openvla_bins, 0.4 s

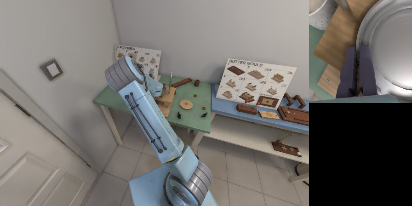R -46 -89 886, -25 -4 97, 94 -23 23, 4. Base. Head -23 46. Camera 676, 0 -70 -72

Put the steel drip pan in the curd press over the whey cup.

129 129 129 128 128 128 69 128 128 128 128 128
